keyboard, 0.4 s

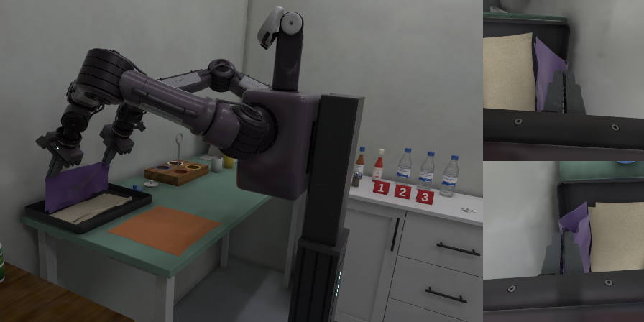R -448 350 1221, -45 87 22, 79 50 -36, 2. L -538 348 1027, -45 86 21, -79 -50 36, 2. Base. Camera 489, 2 25 97, 100 -8 0

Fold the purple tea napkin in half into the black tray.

R> d15 f19 s7 z3 L> d14 f19 s8 x2
